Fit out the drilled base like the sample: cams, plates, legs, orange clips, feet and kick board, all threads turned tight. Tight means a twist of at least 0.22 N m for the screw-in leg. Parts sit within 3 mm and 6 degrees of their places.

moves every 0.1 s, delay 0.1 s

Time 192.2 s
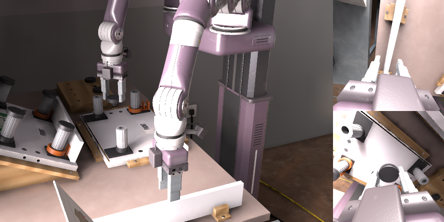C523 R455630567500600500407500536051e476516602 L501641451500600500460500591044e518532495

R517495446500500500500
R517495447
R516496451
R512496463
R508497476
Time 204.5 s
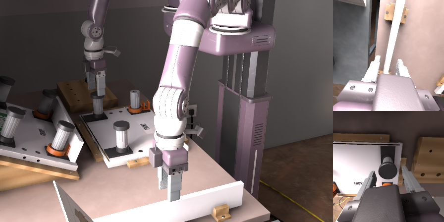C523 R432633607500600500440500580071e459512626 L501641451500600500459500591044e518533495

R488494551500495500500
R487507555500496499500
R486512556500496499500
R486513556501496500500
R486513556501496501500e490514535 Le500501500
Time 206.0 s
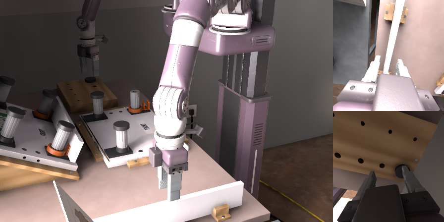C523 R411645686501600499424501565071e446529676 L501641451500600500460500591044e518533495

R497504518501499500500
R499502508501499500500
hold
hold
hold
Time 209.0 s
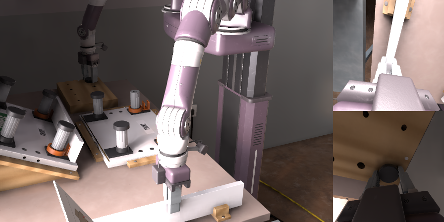C523 R409657697500600500422500563050e445542683 L503653452500600500460500591015e519543494

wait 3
R501488500
R503476498
R511469486
R522470472
R531477461
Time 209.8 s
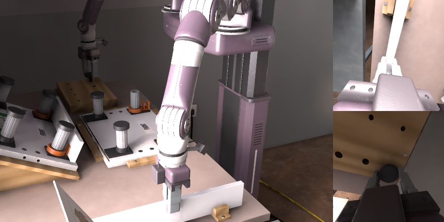C523 R411647693500600501422500563050e447529679 L503653453500600500460500591015e519543495

R535484456
R537488454
R537489454
R538489453
R538489454
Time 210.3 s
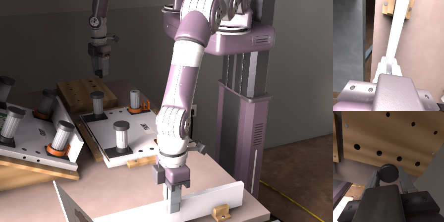C523 R429640670500600501422499563050e453516665 L503653453500600500460500592015e519543495

R538489454e517484467
R537489454
R537489454
R537489454e525488465 Le500502501
R537489455e534490466 Le500502501
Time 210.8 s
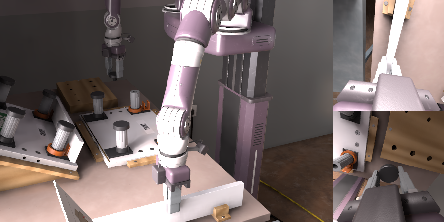C523 R448634646500600501422500563050e462508646 L503653452500600500460500592015e519543494

R537489456e537491468 Le500502501
R535489456500500500500e532491468
R532490459e529492472
R524493469
R518496480
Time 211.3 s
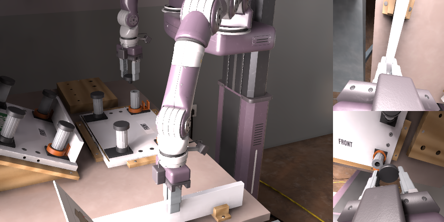C523 R465629623499600501422499563050e478504632 L503653452500600500460500592015e519543495

R509498490
hold
hold
hold
hold
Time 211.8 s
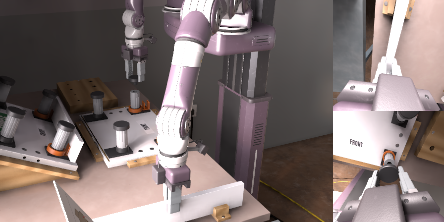C523 R468628620500600500423500563050e480503630 L503653452500600500460500592015e519543495

R499506501
R498512501
R498514501
R498512501
R499510501
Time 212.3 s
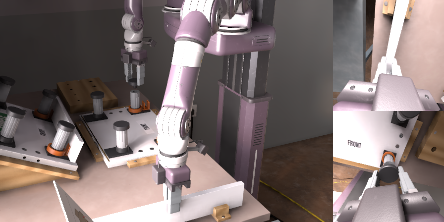C523 R467633620500600500422500563050e477508628 L503653452500600500460500592015e519543495

R501507501
R501508501
R501510501
R500511501
R500508501e494508496
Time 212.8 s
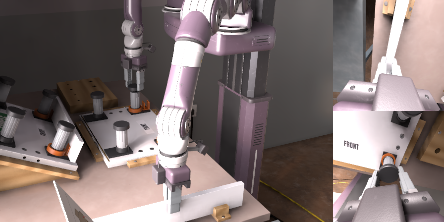C523 R467638620500600500423500563050e475513627 L503653452500600500460500592015e519543495

R500504501e495504497
Re497502498
hold
hold
R500502501500500500516 L500489501
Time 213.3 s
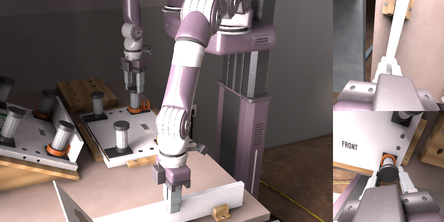C523 R467640620500600500422500563050e473513626 L503653452500600500460500592015e519543495

R500500501 L500477501
R500491501500502500500 L500460501499503500500
R499479504500504500500 L500449505500508500500
R493475515499506500500 L500444514500515500500
R485477528499508500500e502481531 L499447526500519500500
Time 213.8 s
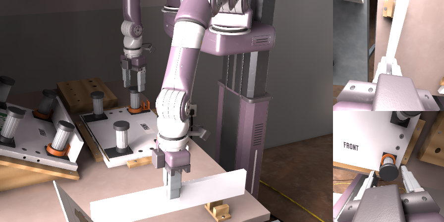C523 R466635620500600500425500566066e475508629 L503637453500600500467500594015e519524497

R478485539500510500500 L497459540500521500500
R474493545500510500500 L496472551501521500500
R473497546501509500500 L495484557501519499500
R474498542501508500500 L495492559501518499500
R481498532501506500500 L496497560501517500500
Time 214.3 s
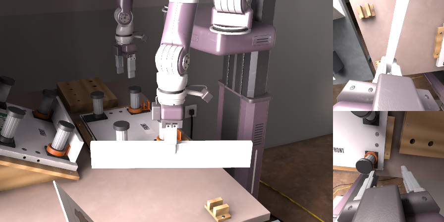C523 R454629640500600500437500577066e469504647 L501622476500600499502501600015e515503508

R489498522 L497498561501517500500
R495499511 L498497562500517500500
R499499505500501501500 L497497561500517500500
L497498561501516499500
L496498561501516499500
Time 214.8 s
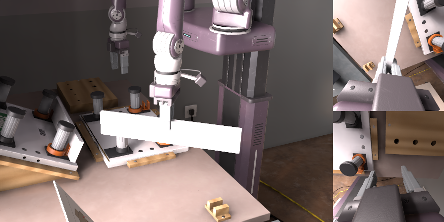C523 R450629648500600500440500580066e468504651 L499622507499600499532501595015e506496520

R500500500 L496498561501517500500
L497498560500517500500
L497498560500517500500
L497498561501517500500
L497498561501517500500
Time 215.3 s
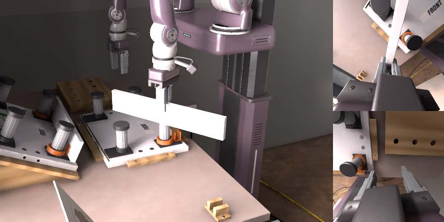C523 R449629648500600500440500580066e468504651 L496621538500600499559501581015e493494540

L497498560501517500500
L497498560501517500500
L496498560501517500500
L496498560501517500500
L496499559501517500500
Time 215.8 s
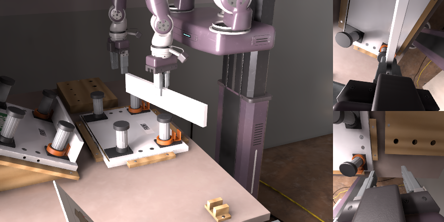C523 R449629648500600500440500580066e468504651 L494621569500600499580501560015e487494573

L497501556501517500500
L497507550501515500500
L498525531502509500500
L500540512
L501538500
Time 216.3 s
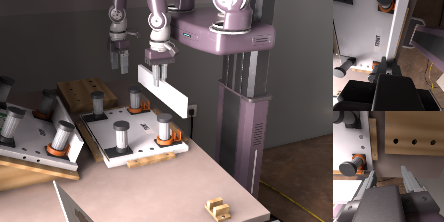C523 R450629649500600500440500580066e468504651 L492628592500600500591500541015e486504594

L501525498
L502511499
Le504503501
hold
L501499500
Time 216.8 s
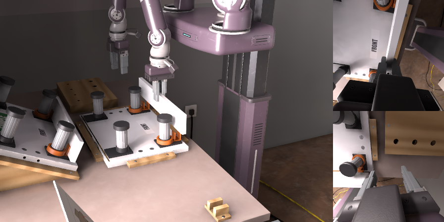C523 R449629648500600500440500580066e468504651 L492638592500600500591500541015e484512595

hold
hold
hold
hold
R502499499 L502498499
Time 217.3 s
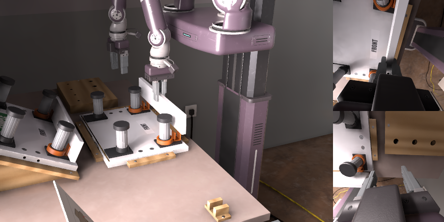C523 R449629648500600500440500580066e468504651 L492638592500600500591500541015e483512595

hold
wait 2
L500501502
L499504503499501500500
L499505503
L500505501
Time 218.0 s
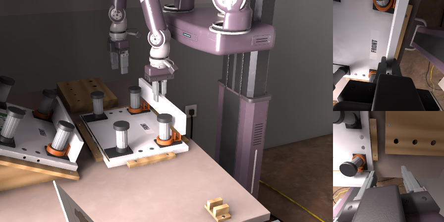C523 R450629648500600500440500580066e468504651 L492639592501600499592500540015e483513597

L501505500
R501499499 L501506499
L501507499
L502509499
L501512500
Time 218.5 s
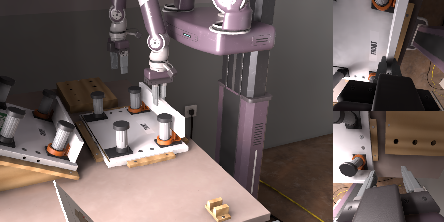C523 R449629648500600500440500580066e468504650 L492643592501600497592500540015e483517598

L501514499504500502500
L501513498
L501508498
L501505499
hold
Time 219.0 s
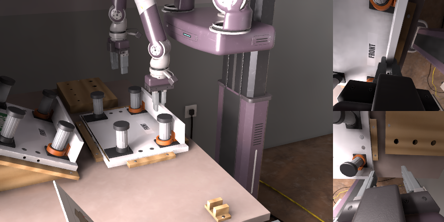C523 R450629648500600500440500580066e468504650 L492648592499600502592500540015e480523596

hold
hold
hold
R501493499 L501501499498500499521
R501487500e510491501 L501499499498499499500
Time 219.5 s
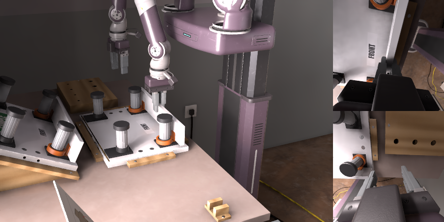C523 R450629648500600500440500580066e468504651 L492649593499600502592500540015e480523597

R501480500 L501491499498496500500
R502477500500500499514 L502479497499491500500
R501481500 L503465491500483500500
R499489501 L505457483500477500540
L507458471500473500540
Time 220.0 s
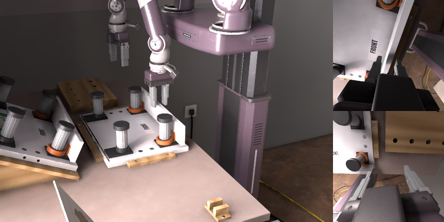C523 R449620648500600500440501580080e473497652 L492638590500600500583500555050e484510593

L510466460500472500515
L511477452500474499500
L513486448499476499500
L513491446499477500500
L513493446499477500500
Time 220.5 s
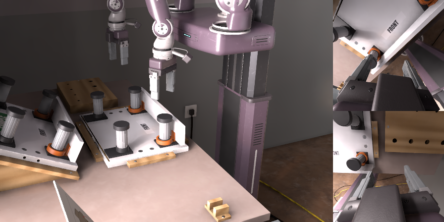C523 R449619648501600500440501580080e473497652 L497625568500600501550499587081e486499564

L514493446499477500500
L514494446499478500500
L513494447499478500500
L513494448499478499500
L512494450499479499500
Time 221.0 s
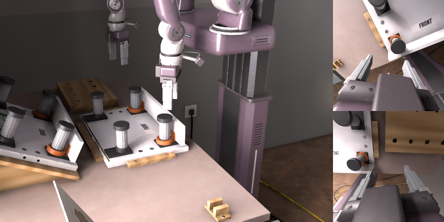C523 R449619648501600500440501580080e473497652 L503622540499600501512499599081e499495534

R501499501 L511494454499481500500
L508495465499486500500
L506497478499491500500
L503498490499495500500
hold
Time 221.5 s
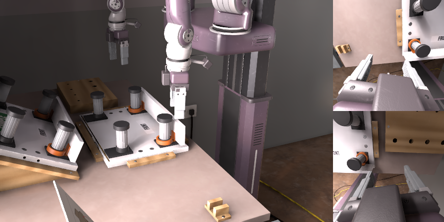C523 R449619648501600500440501580080e473497652 L507620522500600501486499599081e509493524

L500499500
hold
hold
hold
hold
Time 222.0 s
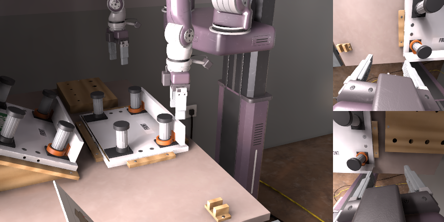C523 R449619648501600500440500580080e473497652 L507619522500600500485500599081e509493525

hold
R501499502
L500500501
R501500501
L501499501
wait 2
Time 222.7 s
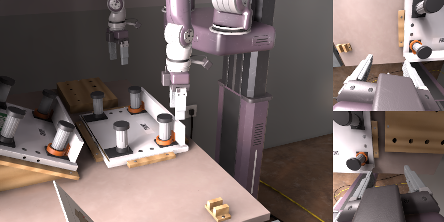C523 R449619649501600500440501580080e473497652 L507619522500600500485500599081e509493525

hold
hold
hold
hold
hold
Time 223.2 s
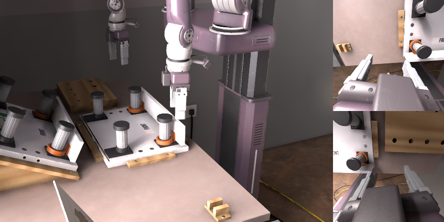C523 R449619649501600500440500580080e473497652 L507619522500600500485500599081e509493525

hold
hold
hold
hold
hold
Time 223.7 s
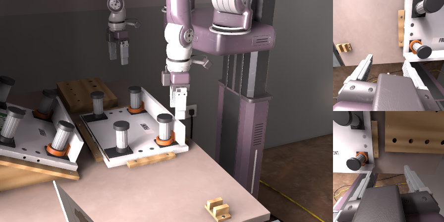C523 R449619649501600500440500580080e473497652 L507619522500600500485500599081e509493525

done
